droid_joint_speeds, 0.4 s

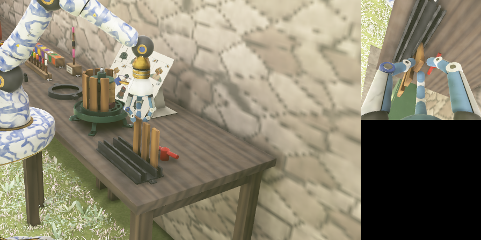R joints 48 25 11 98 -6 58 -36, 414 -299 172, -1 0 -100, 100 0 -1, 29, tips 0 -22 147, 20 11 147, -20 11 147. Torso joints 538. Base. Camera -359 -1486 764, 58 72 -39, 80 -60 8

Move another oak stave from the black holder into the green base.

[-0.01, 0.03, -0.01, 0.03, -0.01, -0.06, 0.01, 1.00, 0.000, 0.053, -0.030, -0.062, -0.036, -0.045, 0.064, -0.037, -0.045, 0.000, 0.000, 0.000, 0.000]
